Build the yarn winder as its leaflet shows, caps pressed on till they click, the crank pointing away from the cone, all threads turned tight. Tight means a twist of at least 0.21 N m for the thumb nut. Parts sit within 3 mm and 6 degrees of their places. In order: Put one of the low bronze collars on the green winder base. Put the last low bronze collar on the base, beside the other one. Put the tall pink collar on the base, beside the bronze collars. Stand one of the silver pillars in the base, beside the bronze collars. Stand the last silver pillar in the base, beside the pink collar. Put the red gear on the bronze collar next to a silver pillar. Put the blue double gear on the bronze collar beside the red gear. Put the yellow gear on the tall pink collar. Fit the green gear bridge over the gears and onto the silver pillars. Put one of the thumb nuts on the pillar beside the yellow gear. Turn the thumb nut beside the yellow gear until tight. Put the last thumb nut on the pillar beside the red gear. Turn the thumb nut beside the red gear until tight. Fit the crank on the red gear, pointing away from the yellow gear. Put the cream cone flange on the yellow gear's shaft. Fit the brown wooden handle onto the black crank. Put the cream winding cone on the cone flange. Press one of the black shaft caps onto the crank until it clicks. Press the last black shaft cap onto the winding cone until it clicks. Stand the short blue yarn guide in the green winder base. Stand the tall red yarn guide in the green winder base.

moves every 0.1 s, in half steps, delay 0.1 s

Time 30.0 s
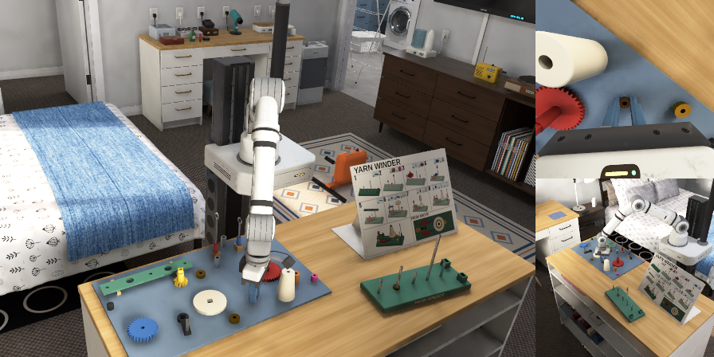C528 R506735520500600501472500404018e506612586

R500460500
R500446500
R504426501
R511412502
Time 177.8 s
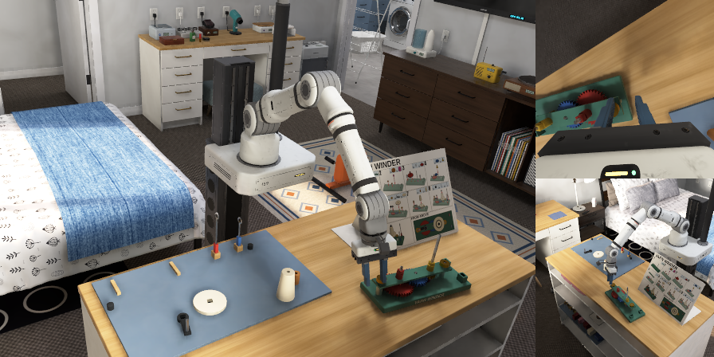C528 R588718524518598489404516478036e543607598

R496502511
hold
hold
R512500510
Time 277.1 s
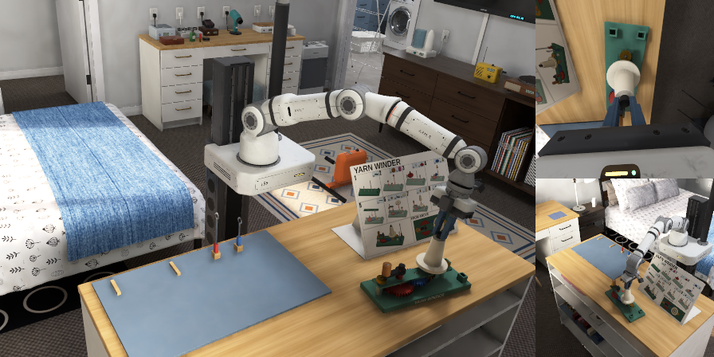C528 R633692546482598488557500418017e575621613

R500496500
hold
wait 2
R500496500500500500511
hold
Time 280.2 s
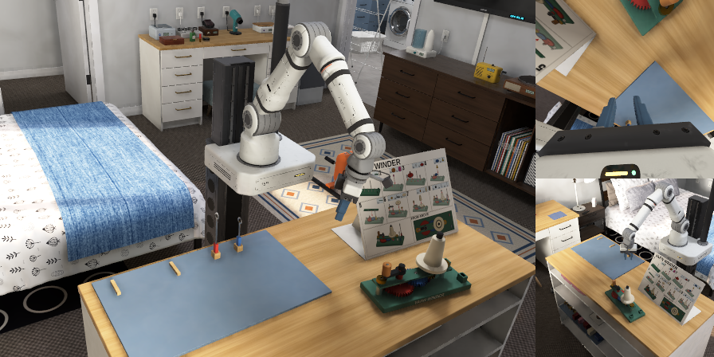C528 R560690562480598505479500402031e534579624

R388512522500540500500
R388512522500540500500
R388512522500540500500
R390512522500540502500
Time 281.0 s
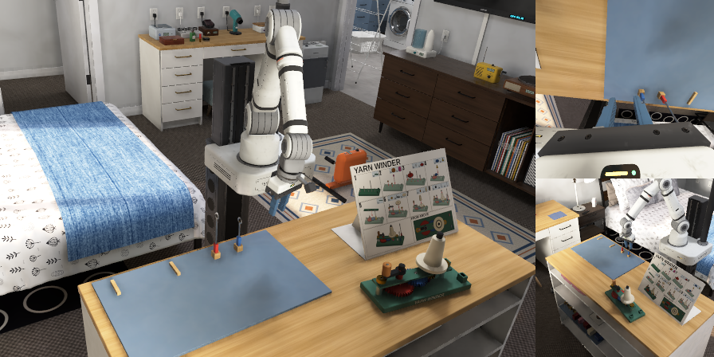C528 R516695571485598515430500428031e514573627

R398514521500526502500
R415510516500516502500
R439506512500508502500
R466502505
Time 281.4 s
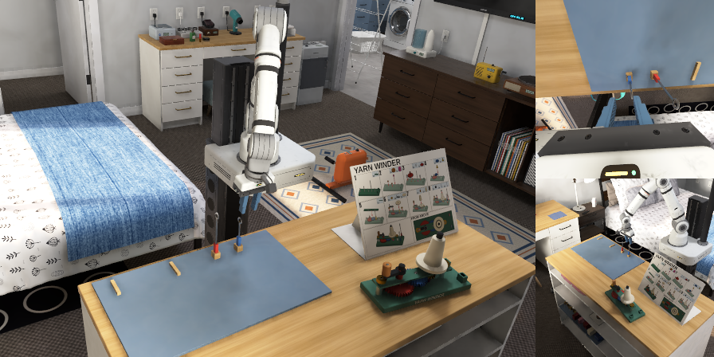C528 R496698575489598517418501443031e504572627

R486500502
hold
hold
R500500500
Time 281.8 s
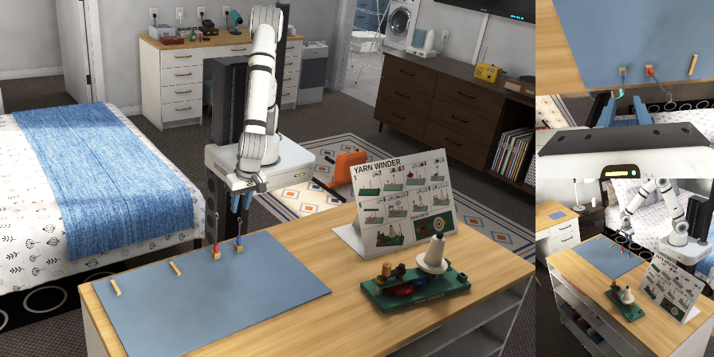C528 R492698576488598518417500444031e503572627

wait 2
R502512502
R504526501
R504542501500498500500
R502552500
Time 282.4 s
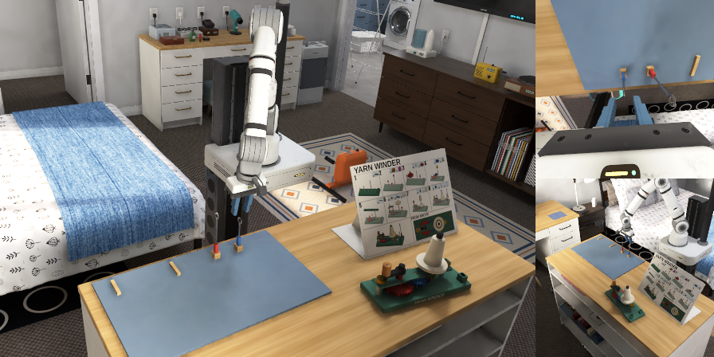C528 R492702576488598518417500444031e503573626

R500558502
R500560502
R500560500
R500558500
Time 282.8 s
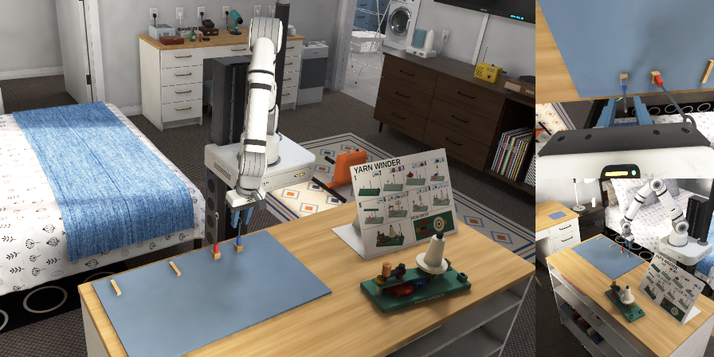C528 R492713577488598518417500443031e503578618

R500552500
R500544500
R500530500
R500518500
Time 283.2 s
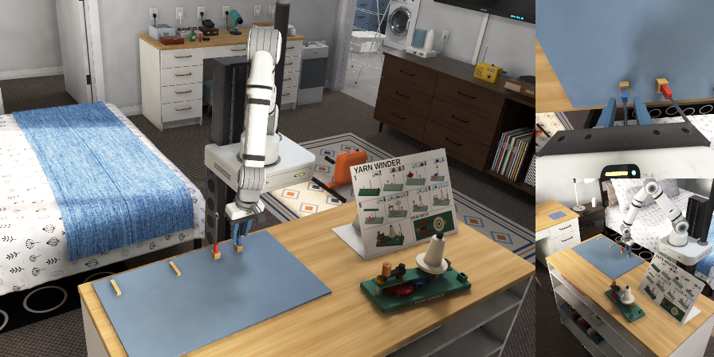C528 R492723576488598518418500443031e502584610

hold
R500502500
hold
hold
R500500500500500500469
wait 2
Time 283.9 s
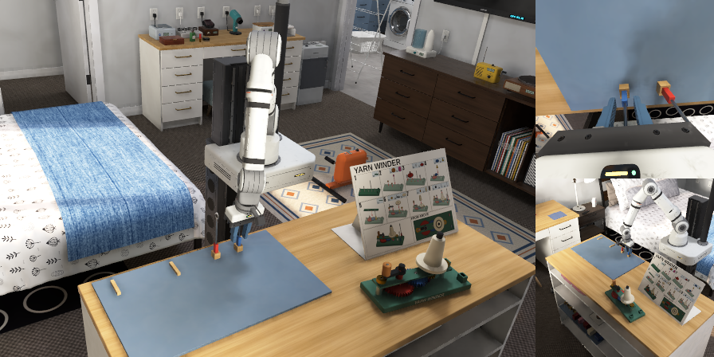C528 R492725576488598518418500443031e502585608

hold
hold
hold
hold
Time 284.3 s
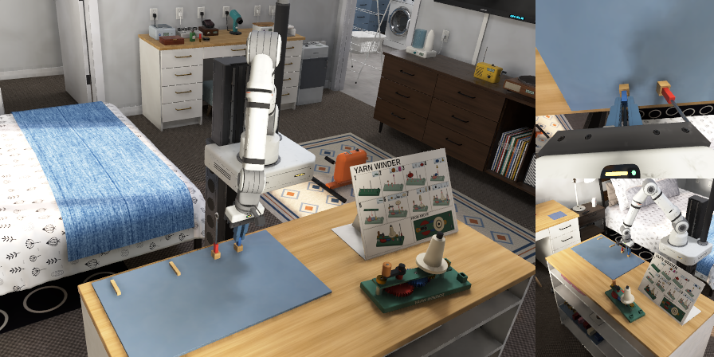C528 R492725576488598518418500443009e502585608

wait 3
R500486500
R500470500
R500462502
R502460502
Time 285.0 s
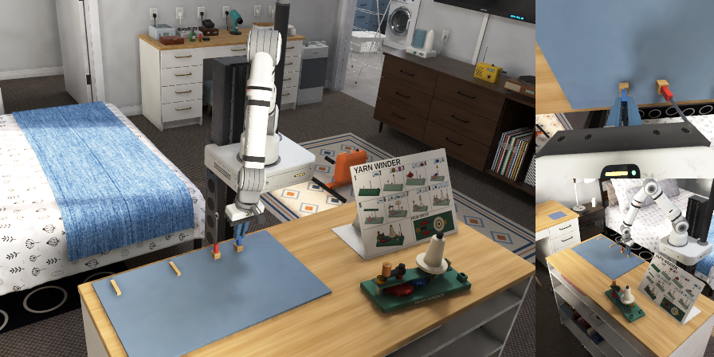C528 R492722576488598518418500443009e502584610

R512456500500498500500
R526448500500496500500
R556452505502486500500
R582460507502476500500
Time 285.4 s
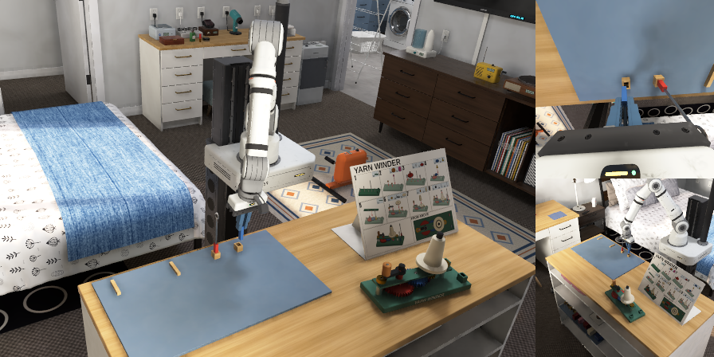C528 R495714576488598517418500442009e504578617

R592470507500468500500
R586472506500462500500
R578476506500460498500
R574478504500460498500
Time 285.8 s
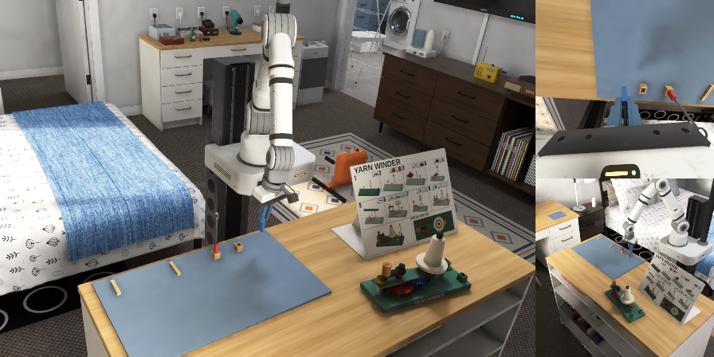C528 R511707578484598514432500427009e513575623

R574480504502460498500
R574478504502458500500
R575478502500458500500
R575480502500458500500
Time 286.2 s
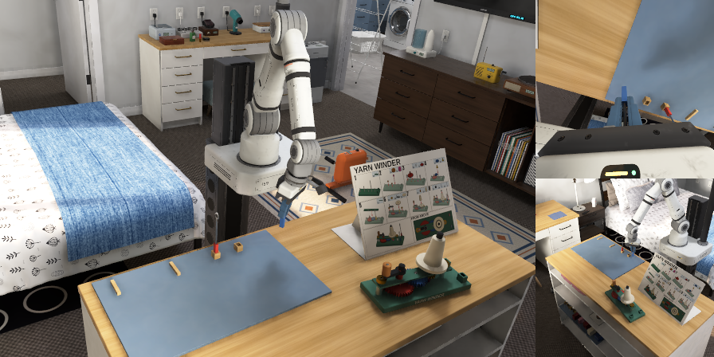C528 R526702578481598510456501410009e520573628

R575482500500460498500
R575482500500460498500
R577482500500460500500
R577482500500458500500
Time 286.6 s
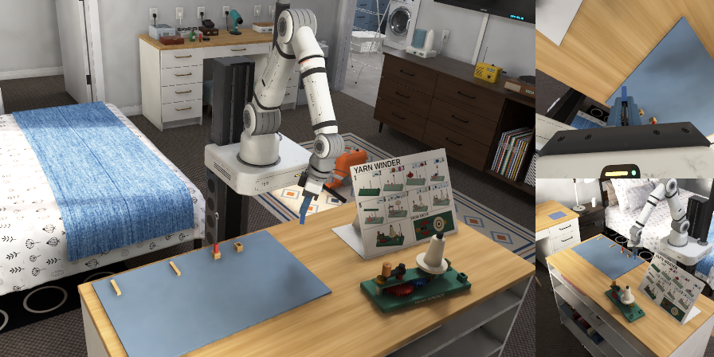C528 R541698578479598504483500401009e526572632

R577484498500458500500
R576484496500460498500
R576486496500460500500
R576486494500460500500
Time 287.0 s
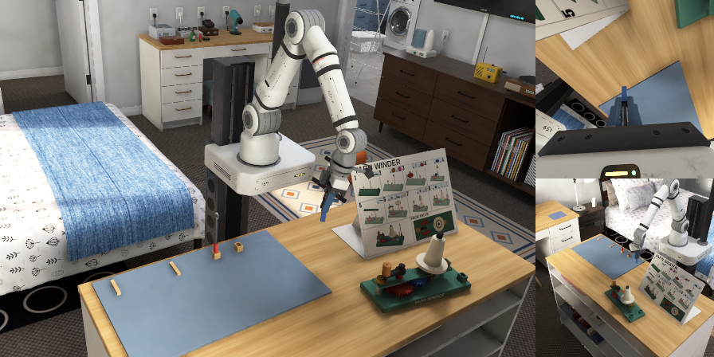C528 R557695578479598498512500401009e532573634

R574488492500460500500
R566488493500464498500
R550492496500474498500
R532494497500482500500
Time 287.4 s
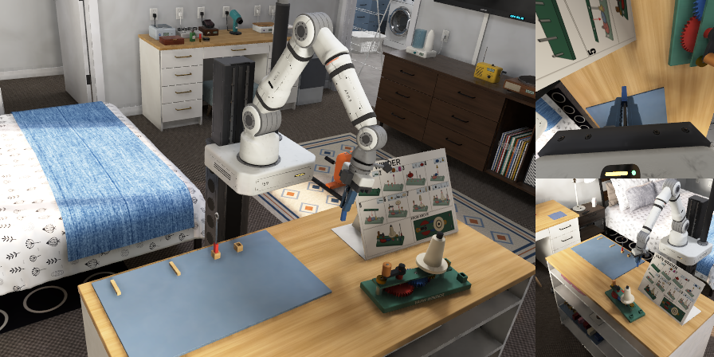C528 R571692576480598492538500408009e538575635

R516498497
hold
R500500500500500498500
hold
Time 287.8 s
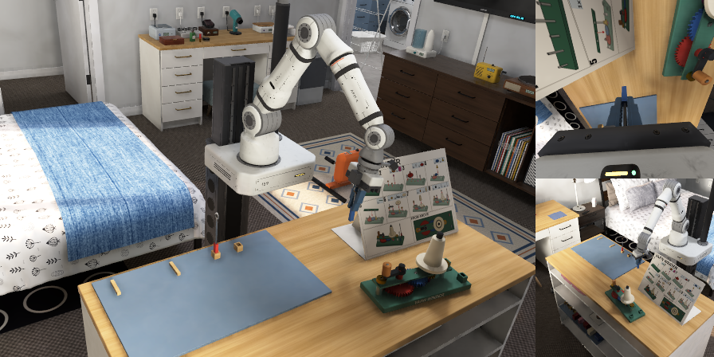C528 R576692576480598491546501411009e540576635

hold
R510498498500496500500
R524496498500488500500
R544494495500478500500
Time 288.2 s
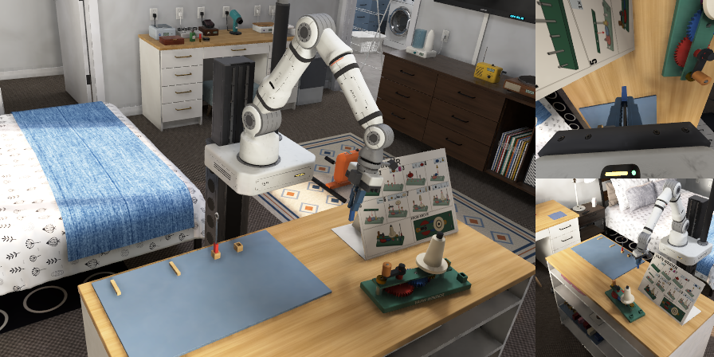C528 R576692576481598490547500412009e540575635

R558494493500470500500
R569494489500464500500
R575492486500460500500
R577494486500458500500
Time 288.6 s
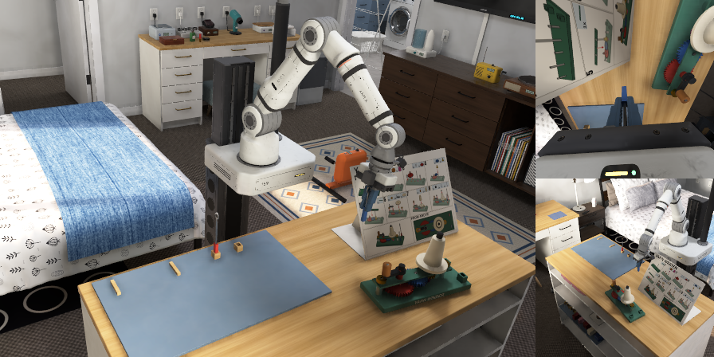C528 R587691574483598487563500422009e545578634

R576496484500458500500
R576498482500460500500
R578498479500460498500
R578500479500460498500
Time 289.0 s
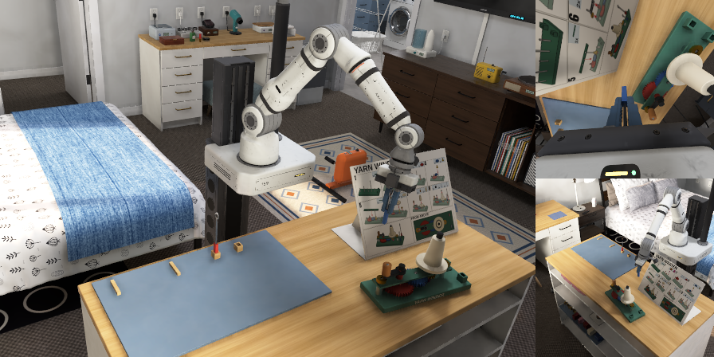C528 R602690571487598483582501443009e552583632

R575502478500460498500
R575502478500460500500
R573502476500458500500
R573504476500458498500
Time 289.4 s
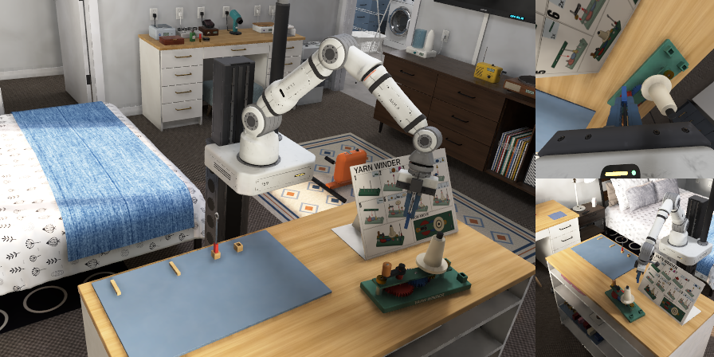C528 R618690566493598481595501468009e559589629

R573504474500460498500
R575504476498460498500
R575506476498460498500
R573508476500460498500
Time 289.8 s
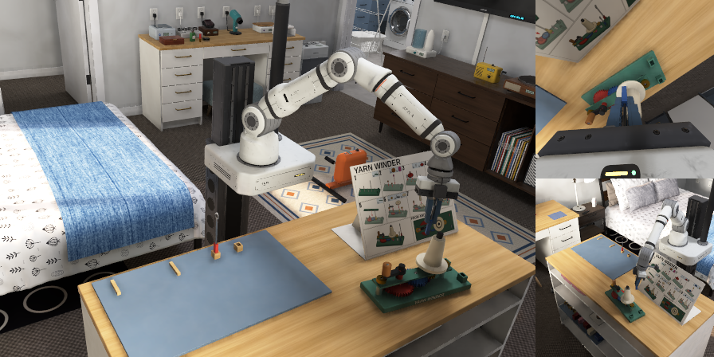C528 R633691561499598480600501497009e567598626

R573512474500460500500
R575524476500460500500
R573542478500462500500
R564564480500468498500
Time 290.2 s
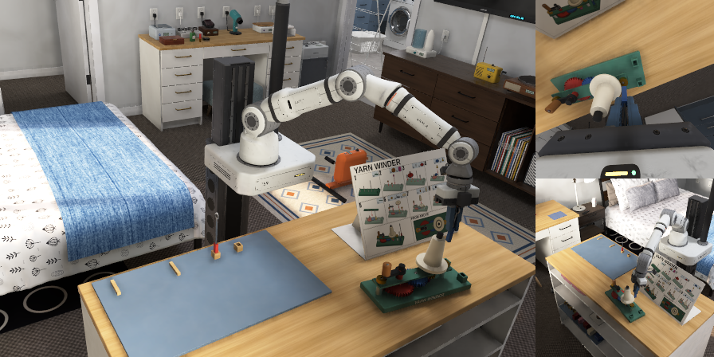C528 R648693556504598480597501525009e575611621

R548578484500478498500
R529572491500488498500
R514554496
R504532497
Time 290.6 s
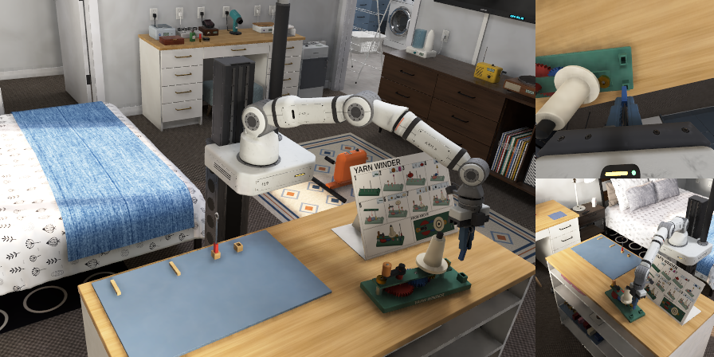C528 R658707552508598482591500541009e582628617

R500520500
hold
R498502502
hold
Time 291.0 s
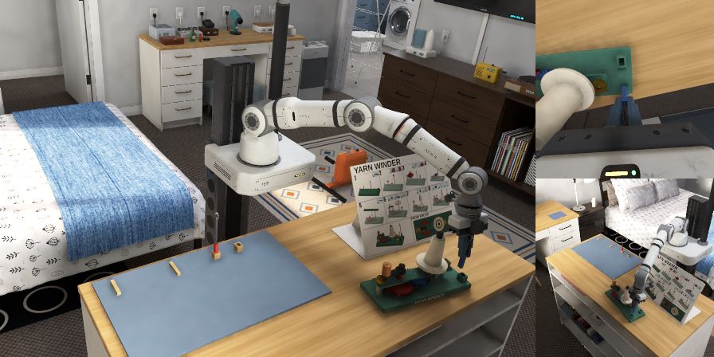C528 R659713552508598482591500541009e582631617

hold
hold
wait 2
R505504491
R507508483
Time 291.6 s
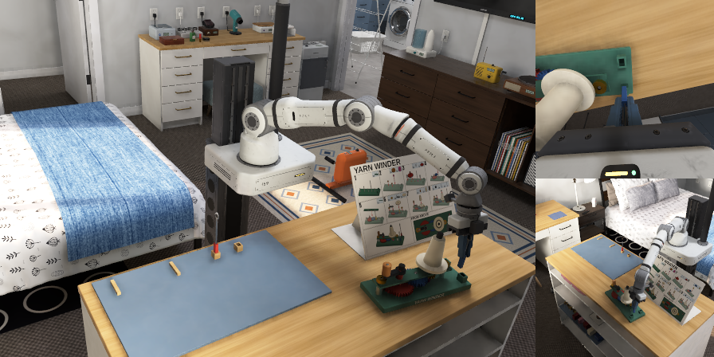C528 R659712552508598482591500541009e582631617

R509510480498500502500
R508508485
R505508491
R503510493
